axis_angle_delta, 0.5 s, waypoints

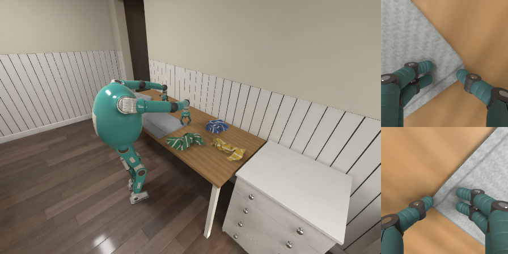R 575 -82 818, 0 0 -100, -85 52 0, 31, tips 0 -24 145, 12 24 146, -12 24 146. L 583 433 818, 0 -1 -100, 90 44 0, 33, tips 0 26 145, 12 -24 146, -12 -25 146. Base. Camera -194 -1309 1666, 48 70 -52, 84 -54 5

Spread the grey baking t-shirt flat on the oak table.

right position: 0.2 -0.1 -0.4; rotation: -0.74 -0.66 -0.14 0.4; gripper: 0.6; thumb: 0.0 1.3 -0.4; index: 0.0 -1.2 -0.2; middle: 0.0 -1.1 -0.2
left position: 0.1 0.0 -0.3; rotation: 0.81 -0.58 -0.04 0.1; gripper: 0.0; thumb: 0.0 -1.9 -0.4; index: 0.0 1.6 -0.3; middle: 0.0 1.6 -0.3
base: 0.0 0.0 0.0
